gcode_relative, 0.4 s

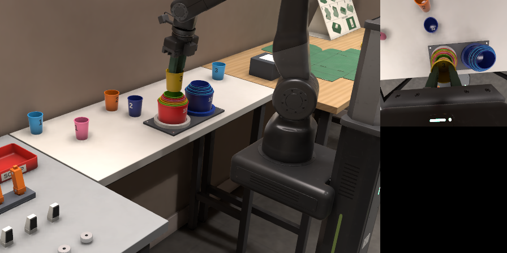R 431 68 970, 15 0 -99, 1 -100 0, 24. Base. Camera -489 1200 1478, 54 -72 -42, -78 -62 6

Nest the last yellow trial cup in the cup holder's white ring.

G91 G1 X-1.3 Y-0.5 Z-10.8 A0.0 B0.0 C0.0 S27.9
